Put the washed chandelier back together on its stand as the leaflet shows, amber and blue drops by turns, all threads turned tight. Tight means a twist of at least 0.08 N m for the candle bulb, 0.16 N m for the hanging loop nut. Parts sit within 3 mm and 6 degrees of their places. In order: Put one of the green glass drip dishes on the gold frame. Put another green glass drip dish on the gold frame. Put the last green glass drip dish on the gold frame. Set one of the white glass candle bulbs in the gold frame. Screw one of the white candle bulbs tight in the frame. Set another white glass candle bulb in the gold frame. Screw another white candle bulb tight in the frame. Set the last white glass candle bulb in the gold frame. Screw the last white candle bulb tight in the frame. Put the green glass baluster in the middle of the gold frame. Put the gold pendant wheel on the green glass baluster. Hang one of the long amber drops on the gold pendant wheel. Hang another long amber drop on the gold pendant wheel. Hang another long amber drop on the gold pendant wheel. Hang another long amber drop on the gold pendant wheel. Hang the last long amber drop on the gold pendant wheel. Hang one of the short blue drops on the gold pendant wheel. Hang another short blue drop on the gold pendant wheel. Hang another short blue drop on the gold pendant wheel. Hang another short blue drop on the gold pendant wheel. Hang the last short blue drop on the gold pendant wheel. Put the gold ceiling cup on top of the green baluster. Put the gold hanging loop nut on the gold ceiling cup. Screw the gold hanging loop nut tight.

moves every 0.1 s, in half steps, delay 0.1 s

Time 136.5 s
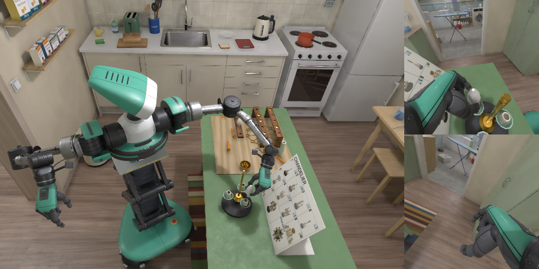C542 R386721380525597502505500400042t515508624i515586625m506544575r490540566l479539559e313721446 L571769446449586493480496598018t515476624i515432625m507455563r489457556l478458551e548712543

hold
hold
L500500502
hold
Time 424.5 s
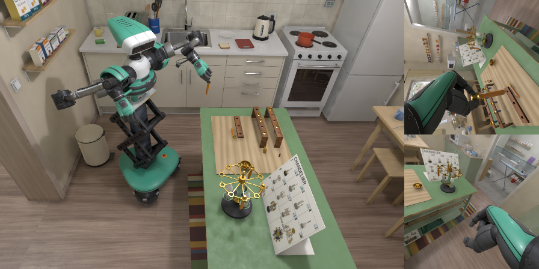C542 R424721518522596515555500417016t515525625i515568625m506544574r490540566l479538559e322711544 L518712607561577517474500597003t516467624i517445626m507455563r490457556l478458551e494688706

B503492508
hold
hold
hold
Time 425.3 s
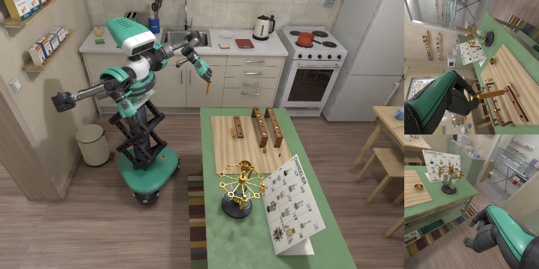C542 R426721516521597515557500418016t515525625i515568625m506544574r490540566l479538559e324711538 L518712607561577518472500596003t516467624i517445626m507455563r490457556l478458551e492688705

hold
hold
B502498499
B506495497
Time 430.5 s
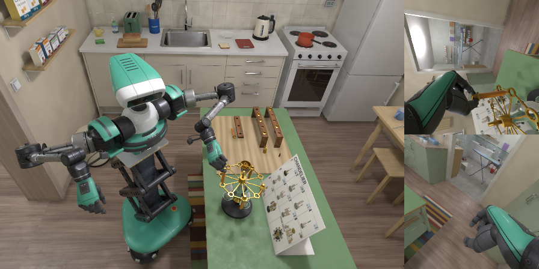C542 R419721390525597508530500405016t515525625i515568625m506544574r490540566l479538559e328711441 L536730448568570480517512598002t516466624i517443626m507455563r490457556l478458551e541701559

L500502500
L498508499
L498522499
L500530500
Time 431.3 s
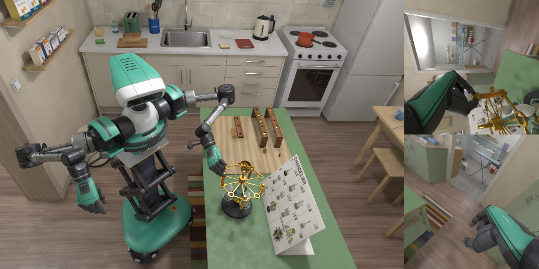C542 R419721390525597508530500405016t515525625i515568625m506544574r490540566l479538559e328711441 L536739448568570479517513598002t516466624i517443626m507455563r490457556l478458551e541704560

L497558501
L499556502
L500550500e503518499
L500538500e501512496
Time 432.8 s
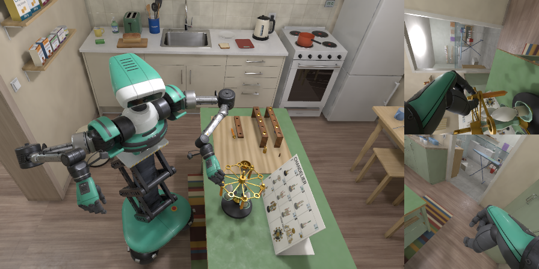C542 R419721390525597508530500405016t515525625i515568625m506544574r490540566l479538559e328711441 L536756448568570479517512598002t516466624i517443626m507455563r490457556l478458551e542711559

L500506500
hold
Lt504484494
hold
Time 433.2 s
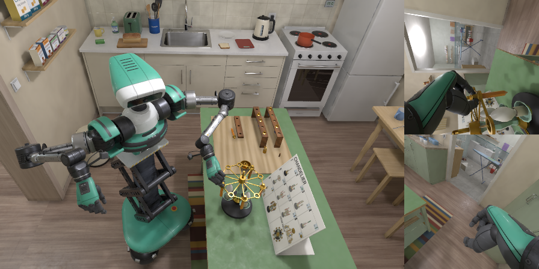C542 R419721390525597508530500405016t515525625i515568625m506544574r490540566l479538559e328711441 L536757448568570479517512598002t516466624i517443626m507455563r490457556l478458551e542712558

hold
hold
R500498500t500502500 Lt502484495
R498490499i500498500 L500500500t501492498i501509497
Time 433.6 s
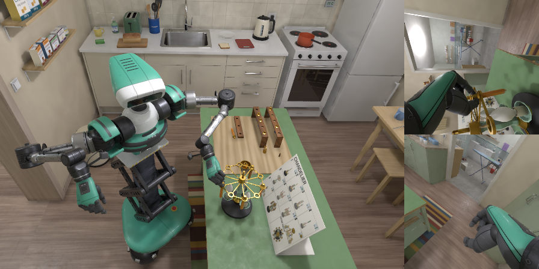C542 R419721390525597508530500405015t515526625i515568625m506544574r490540566l479538559e328711441 L536757448568570479517512598002t518466624i517444626m507455563r490457556l478458551e542712558

R496484499t500501500 L498498499t499500500i500499500
R497480498 L494486501t500501500
R498482499 L489472505t500501500i500498500
R500488500 L486460510500498500500t500502500i500499500
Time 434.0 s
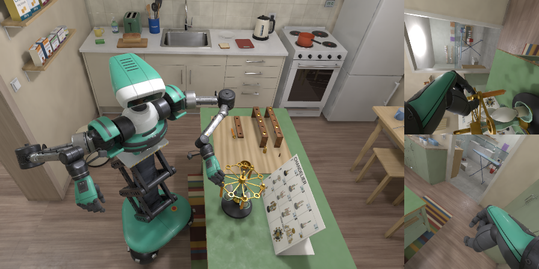C542 R418718390525597508530500405013t515527625i515567626m506544574r490540566l479538559e328711440 L535754448568570479517512598005t518468624i517442626m507455563r490457556l478458551e542711559

L487452513501494503500t500503500i500497500
L498450525502488508500t499509500i499489499m500501504r500500503l500500502
L509454537503482517500t499507500i499490499r500501504l501502505
L519458550503474521500t498504500i498493499m500502505r500502507l500501503e494472534
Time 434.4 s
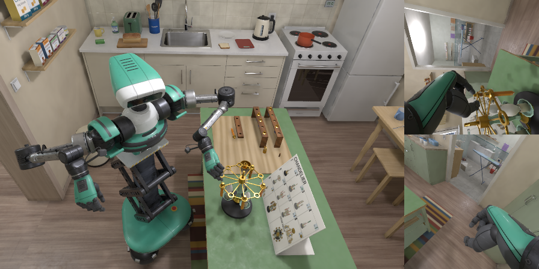C542 R418717390525596508530500405013t515527625i515567626m506544574r490540566l479538559e329711439 L534745453565574485509512599016t517475624i516433626m507456566r490457558l478459553e542707561

L522458556503470524500t499500500i499498500m500500506l501502505e492476536
L522458561503468524500t499499500m500500506r500500503e492484536
L522462561502468526500r500500502e490490539
Re501502498 L523464559500468524500r500500502l500500502
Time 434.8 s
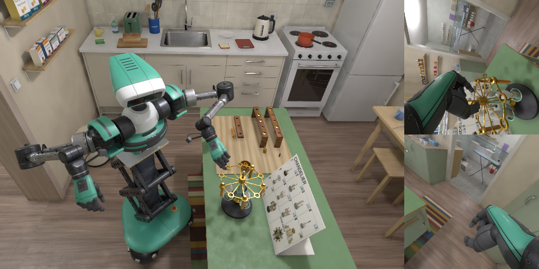C542 R418717390525597508530500405013t515527625i515567626m506544574r490540566l479538559e328710440 L538737465553585499485511598017t516475624i515431626m507457573r490459564l479461558e540704570

L523466559499468523500m499500502
L522472561496468524500l500500501
L523470559494468523500r500501501
L522474561494468523500
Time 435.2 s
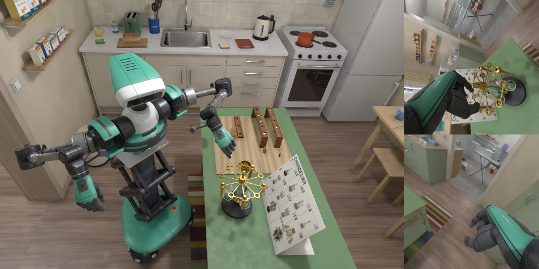C542 R418717390525596508530500405013t515527625i515567626m506544574r490540566l479538559e329711439 L542731478538592506462509592016t515475624i515431626m506457574r490459565l478461559e537704579

L520474562494468523500
L520476562491468523500
L520478562490468522500
L521480565489468519500
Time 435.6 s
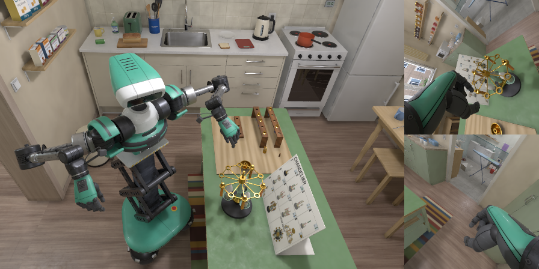C542 R418717390525596508530500405013t515527625i515567626m506544574r490540566l479538559e329711439 L545727489523597507444507583016t515475624i515431626m506457574r490460566l478461559e534705586

L520482567489468519500
L519484568488468518500
L519484568486468517500
L518486570486466517500
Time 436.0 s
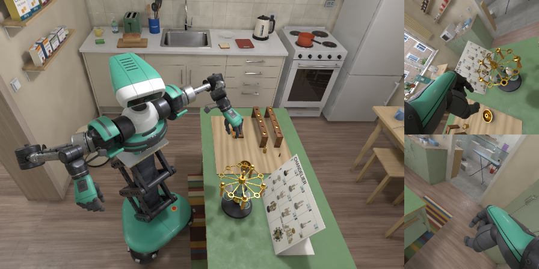C542 R418717390525596508530500405013t515527625i515567626m506544574r490540566l479538559e329711439 L549723504507600501424505565016t515475624i515431626m506457574r490460566l478461559e527709599

L516488572484466516500
L516492576483468515500
L516494579483468515500e449532550
L514496579484468513500e450536546
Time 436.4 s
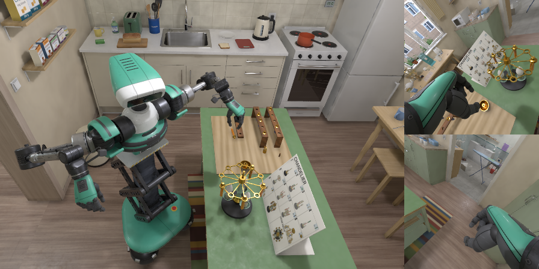C542 R418717390525596508530500405013t515527625i515567626m506544574r490540566l479538559e329711439 L552721519497599489411503545016t515475624i515431626m506457574r490460566l478461559e516714610

L512498578483470510500e444538539
L510498570484474509500e444534537
L507502561486478507500e449530528
L503502546492484504500
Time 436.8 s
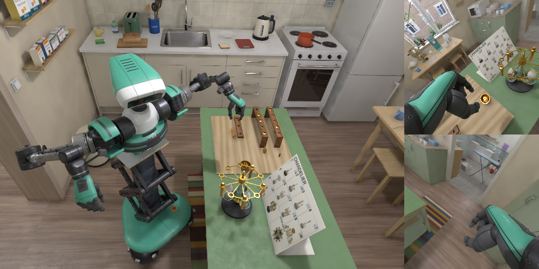C542 R418717390525596508530500405013t515527625i515567626m506544574r490540566l479538559e329711439 L554721533494597476404501528016t515475624i515431626m506457574r490460566l478461559e505721617

L499504533496490502500
L499502516
hold
L501500498500500500500
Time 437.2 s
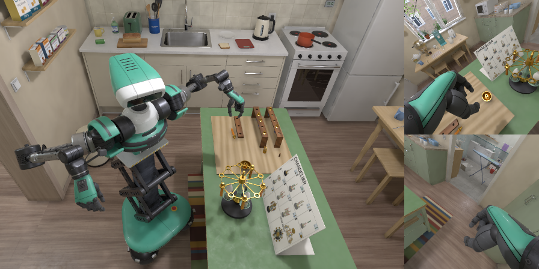C542 R418717390525597508530500405013t515527625i515567626m506544574r490540566l479538559e329711439 L554722537494596474403500523016t515475624i515431626m506457574r490460566l478461559e501723619

hold
hold
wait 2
B499504506
B495511516
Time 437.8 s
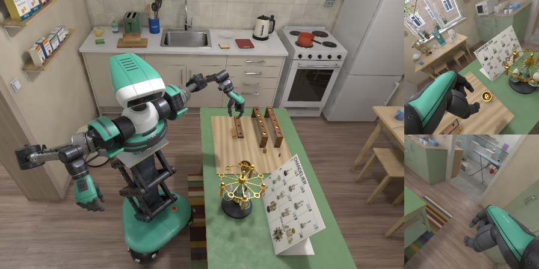C542 R418717390525596508530500405013t515527625i515567626m506544574r490540566l479538559e329711439 L554722537494596474403500523016t515475624i515431626m506457574r490460566l478461559e501723619

L502500504 B491521529
B487528539
B484535549
B481539555
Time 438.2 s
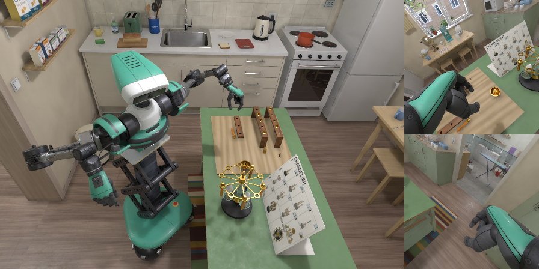C542 R436717401524596511540500408013t515527625i515567626m506544574r490540566l479538559e341711441 L555722562497596474401500513016t515475624i515431626m506457574r490460566l478461559e494723638

B480542560
B479542561
B480542560
B481539555
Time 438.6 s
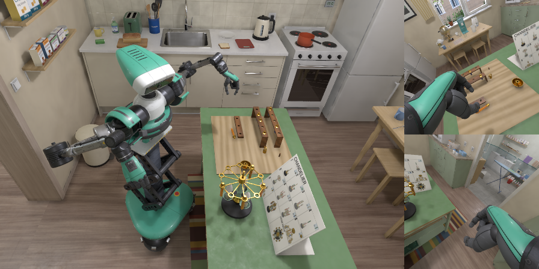C542 R458717420522597514553500415013t515527625i515567626m506544574r490540566l479538559e356711444 L552722597501596473400500498016t515475624i515431626m506457574r490460566l478461559e482723660

B484535548
B487528539
B491520529
B495511516
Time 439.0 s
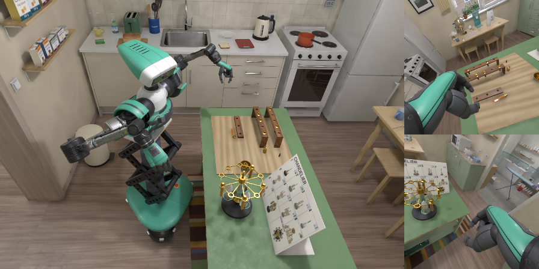C542 R475717441520597516564500423013t515527625i515567626m506544574r490540566l479538559e373711451 L545722629504596473401500484016t515475624i515431626m506457574r490460566l478461559e464723684

B498507509
B500511513
B500521526
B500532539
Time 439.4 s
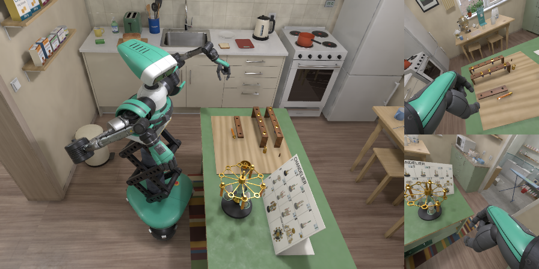C542 R481718445520596519567501426013t515527625i515567626m506544574r490540566l479538559e380711454 L542721636506597475402501480016t515475624i515431626m506457574r490460566l478461559e460723690

B498541551
B498547560
B497551565
B497552566
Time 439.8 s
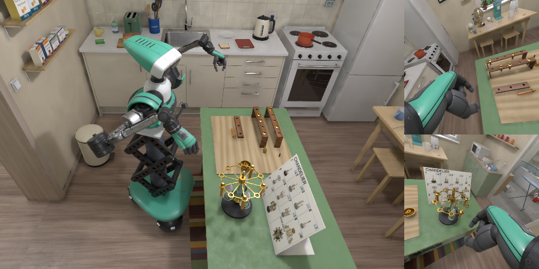C542 R502717470517597520577500436013t515527625i515567626m506544574r490540566l479538559e396711461 L536722668509596475406500467016t515475624i515431626m506457574r490460566l478461559e449723705

B497550563
B498545557
B499538548
B500529537
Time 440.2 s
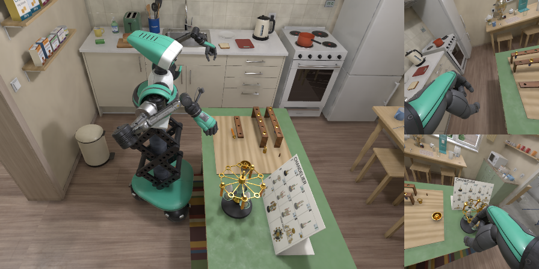C542 R523717505513597523587500451013t515527625i515567626m506544574r490540566l479538559e424711479 L521722706514596477414500450016t515475624i515431626m506457574r490460566l478461559e426723728

B500517523
hold
hold
hold
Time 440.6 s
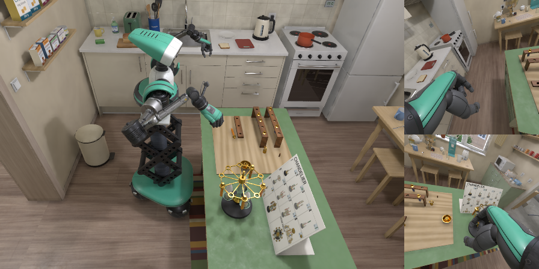C542 R527717512512597523589500455013t515527625i515567626m506544574r490540566l479538559e429711483 L516722713515596477416500446016t515475624i515431626m506457574r490460566l478461559e420723732

hold
hold
hold
hold
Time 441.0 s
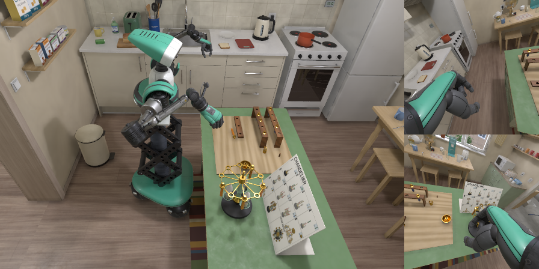C542 R527717513512597523589500455013t515527625i515567626m506544574r490540566l479538559e429711483 L516722713515596477416500446016t515475624i515431626m506457574r490460566l478461559e420723732

hold
R507508507
R516516520
R526532534502498500500
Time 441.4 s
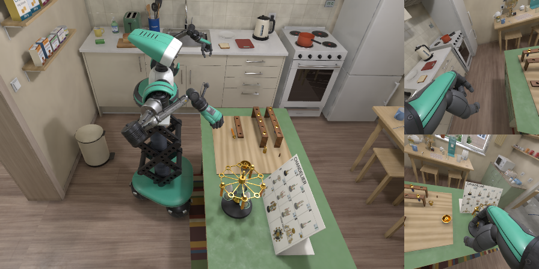C542 R528718513512596524589500455013t515527625i515567626m506544574r490540566l479538559e430711482 L516722712515596478416500446016t515475624i515431626m506457574r490460566l478461559e421723732

R532546543506494497500
R538564552510488496500
R541574558513484494500
R544580563517480493500
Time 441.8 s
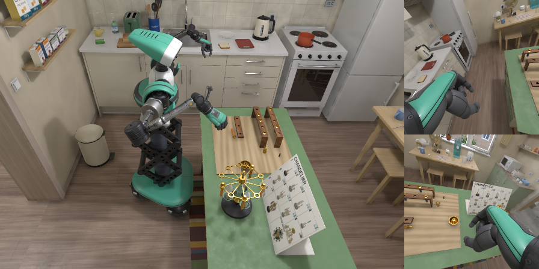C542 R535728522511595528592501460013t515527625i515567626m506544574r490540566l479538559e433710482 L516722712515596477416500446016t515475624i515431626m506457574r490460566l478461559e421723732

R544582567519478493500
R545582569521478492500
R545580569521478492500
R547580571521478492500
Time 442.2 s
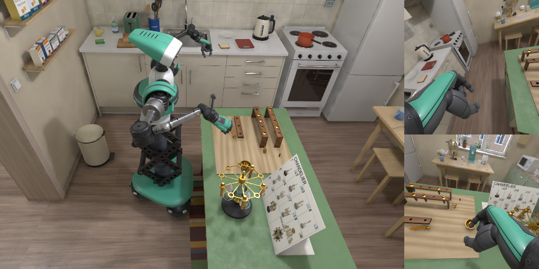C542 R545747538510589544597501476013t515527625i515567626m506544574r490540566l479538559e441710480 L516722712515596478416500446016t515475624i515431626m506457574r490460566l478461559e421723732

R547578571523478494500
R545578573524478496500
R545578573522478496500
R544578576522480496500
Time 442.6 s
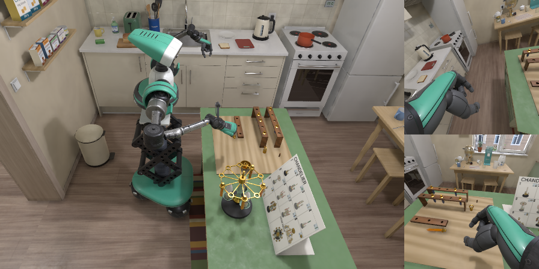C542 R554762554504581558600501492013t515527625i515567626m506544574r490540566l479538559e457714480 L516722712515596478416500446016t515475624i515431626m506457574r490460566l478461559e421723732

R544578576520482497500
R540578576514488498500
R537580575508494499500e586538530
R535580573
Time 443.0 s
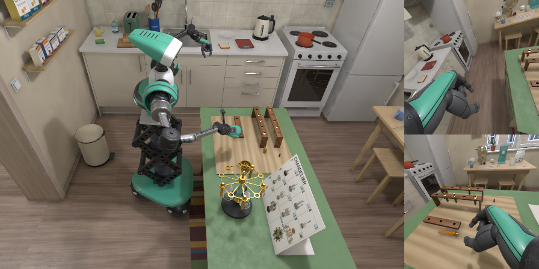C542 R562778570498575567600501502013t515527625i515567626m506544574r490540566l479538559e474722484 L517722712515596478416500446016t515475624i515431626m506457574r490460566l478461559e421723732

R532576569
R523572559
R516562544
R509548529
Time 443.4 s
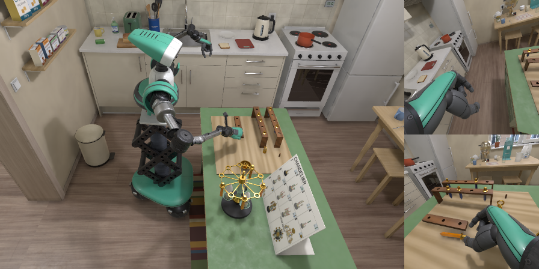C542 R566793582498574567600501502013t515527625i515567626m506544574r490540566l479538559e486731491 L517722712515596478416500446016t515475624i515431626m506457574r490460566l478461559e421723732

R505534517
R501518508
hold
hold
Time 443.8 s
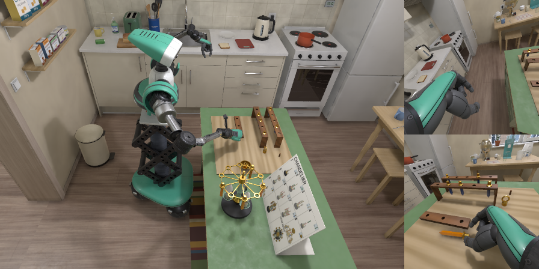C542 R567798584499574567600500502013t515527625i515567626m506544574r490540566l479538559e488734493 L517722712515596478416500446016t515475624i515431626m506457574r490460566l478461559e421723732

hold
hold
R502510502
R503520506500498500500
R504534511
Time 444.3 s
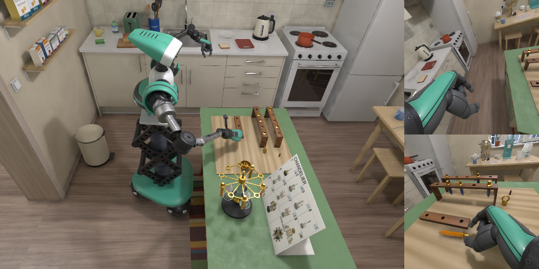C542 R567800585498574567600500502013t515527625i515567626m506544574r490540566l479538559e488735494 L516722712515596478416500446016t515475624i515431626m506457574r490460566l478461559e421723732

R502542514500498500500
R500542514
R500536512
R502526510
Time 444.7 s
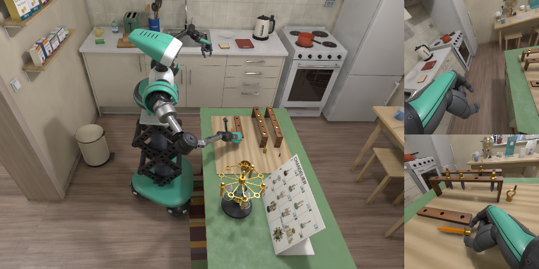C542 R568807587498574567600500503013t515527625i515567626m506544574r490540566l479538559e490739496 L517722712515596478416500446016t515475624i515431626m506457574r490460566l478461559e421723732

R499520508
R499510504
hold
hold
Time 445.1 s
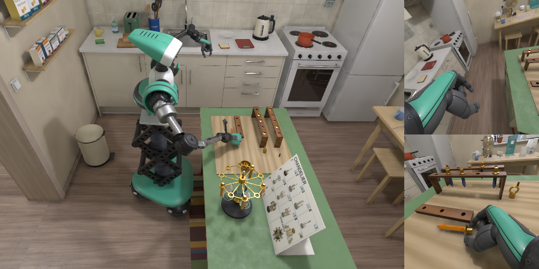C542 R568810589498574567600500503013t515527625i515567626m506544574r490540566l479538559e490743498 L516722712515596478416500446016t515475624i515431626m506457574r490460566l478461559e421723732

R500500500
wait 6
R500500502
hold
hold
hold
Rt500506500i500495500
hold
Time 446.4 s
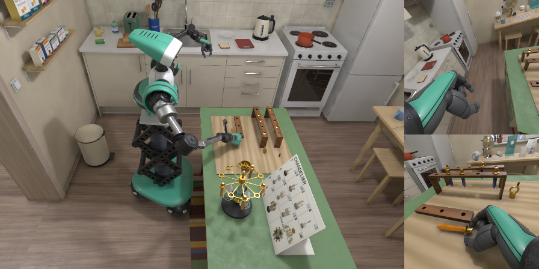C542 R568811589498574567600500503013t515527625i515567626m506544574r490540566l479538559e490743498 L516722712515596477416500446016t515475624i515431626m506457574r490460566l478461559e421723732

Ri500495500
Rt500505500i500494500
Rt500505500i500495500
Rt500505500i501494500
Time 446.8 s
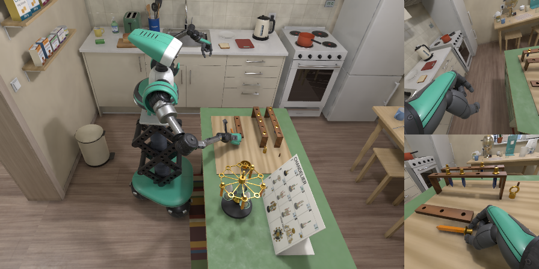C542 R568811589498574567600500503004t515533625i515560626m506544574r490540566l479538559e490743498 L516722712515596477416500446016t515475624i515431626m506457574r490460566l478461559e421723732

Rt501504499i501495499
Rt501510496i502489496m500500498r500500499l500501499
Rt502517493i503484493m500500497r500500497l501500497
Rt501516494i502486494m500500497
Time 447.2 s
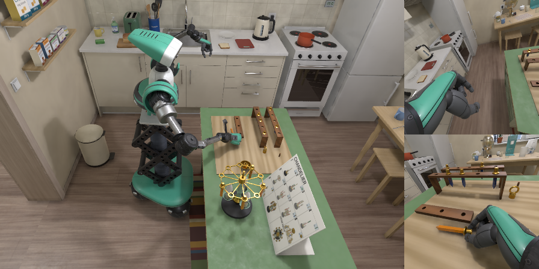C542 R568810589498574567600500503002t515534625i516558626m506544574r490540566l479539559e490743498 L516722712515596478416500446016t515475624i515431626m506457574r490460566l478461559e421723732

Rt501513496i501489496m500500497r500500497l501501497
Rm500500497r500500497l501501497
R500496500496500501500i502488496m500500497
R500492502492500499500t502513496m500500497r500500497l500500498
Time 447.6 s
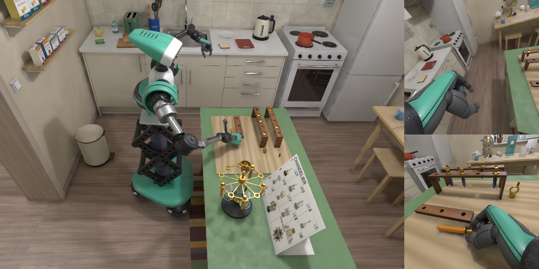C542 R568811589498574567600500503001t515535624i516558625m506544569r491540561l480540555e490743498 L516722712515596478416500446016t515475624i515431626m506457574r490460566l478461559e421723732

R500484502486500498500
R499478504479500498500i502487495m500500497r499501497l500500498
R499472506475500498500t502514495m500500497l500501498
R500472510473500499500
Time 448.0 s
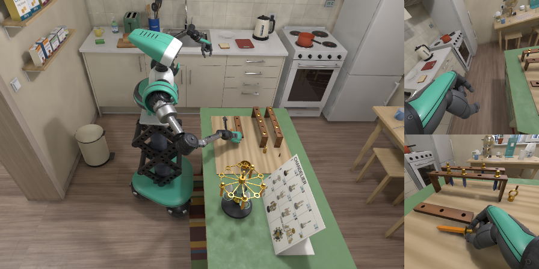C542 R568808589499582558600500503001t515535624i516558625m506544566r490540558l479540552e492741499 L517722712515596478416500446016t515475624i515431626m506457574r490460566l478461559e421723732

R500472510471500497500t502516495i502486495m500500497r500501499l500501499e524484510
R500472512471500497500m500501498r500501499l500501499
R498472513471500497500t503517494i503484494
R498474514471498499500r500501499
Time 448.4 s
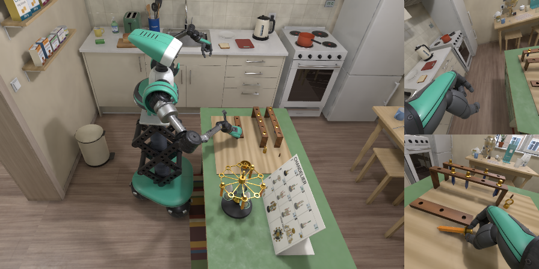C542 R568803591500591541600499503001t515535624i516558625m506545563r490542557l478541551e496739501 L517722712515596478416500446016t515475624i515431626m506457574r490460566l478461559e421723732

R498476514471500499500r500501499
R499476516471500499500t502517494
R497476519471500497500
R499476518471500497500
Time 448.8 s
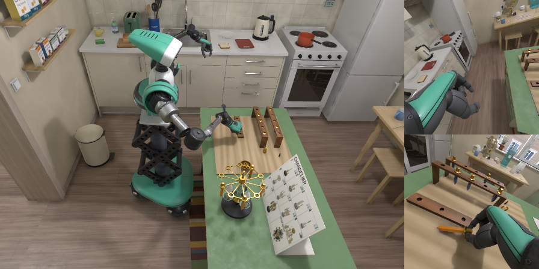C542 R567799593501597524600498503001t515535624i516558625m506545563r490542556l478541551e501738505 L516722712515596478416500446016t515475624i515431626m506457574r490460566l478461559e421723732

R497478519471500497500
R498480521471500499500
R498480523471500499500e537484546
R498480523471500499500
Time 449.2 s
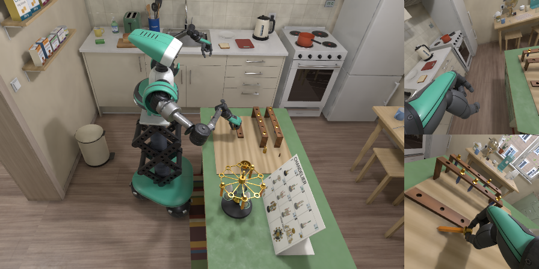C542 R567794596503600502600497504001t515535624i516558625m506545563r490542556l478541551e510736516 L516722712515596478416500446016t515475624i515431626m506457574r490460566l478461559e421723732

R498482523471500497500
R498484523471500497500
R498484525471500497500
R498482525471500497500
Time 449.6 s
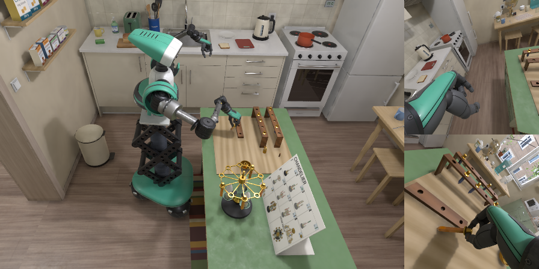C542 R566790600505598482600496504001t515535624i516558625m506545563r490542556l478541551e516733526 L516722712514596478416500446016t515475624i515431626m506457574r490460566l478461559e421723732

R497484527471500499500
R496484525473500499500
R498486523477500498500
R499488516483498497500
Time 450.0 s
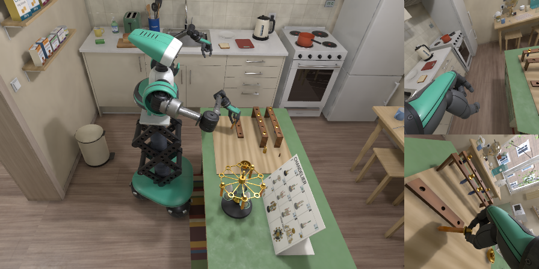C542 R566787604506593463600496505001t515535624i516558625m506545563r490542556l478541551e520732538 L517722712515596478416500446016t515475624i515431626m506457574r490460566l478461559e421723732

R499494508490500500500
R498498502494500501500
hold
R500498500
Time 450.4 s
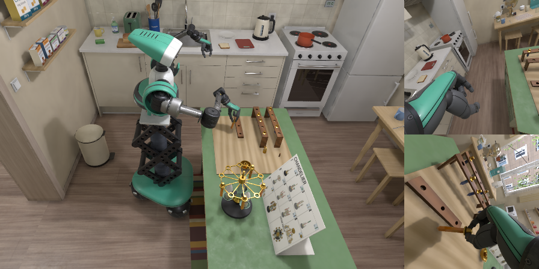C542 R566786606506590457600496506001t515535624i516558625m506545563r490542556l478541551e521731541 L517722712515596478416500446016t515475624i515431626m506457574r490460566l478461559e421723732

Rt503517494r500501500
hold
hold
R498492488502500498500e500490488
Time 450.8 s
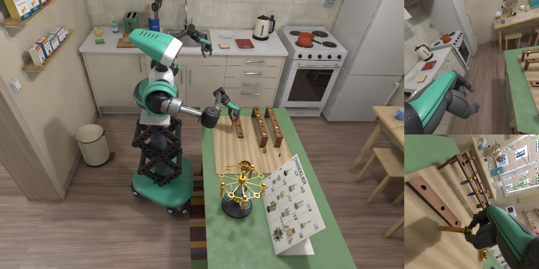C542 R566786606506590457600496506001t516535624i516558625m506545563r490543556l478541551e521731541 L517722712515596477416500446016t515475624i515431626m506457574r490460566l478461559e421723732

R498484476
R497474458500496498500
R496466444498494498500
R495458426496490499500
